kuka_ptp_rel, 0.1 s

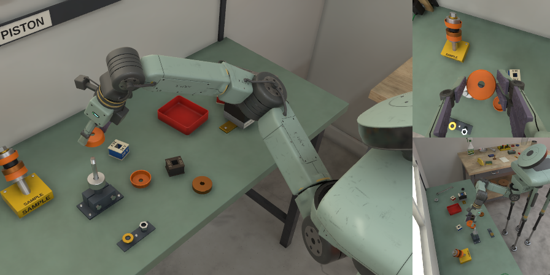R joints 22 112 -67 86 -90 95 48, 776 246 219, 44 15 -89, 33 -94 0, 55. Torso joints 597. Base. Camera 28 649 978, 50 -53 -69, -70 -71 4

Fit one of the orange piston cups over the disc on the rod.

PTP_REL {A1 -0.24, A2 -0.04, A3 -0.15, A4 1.46, A5 0.05, A6 -0.11, A7 1.65}
GRIP(50.5)
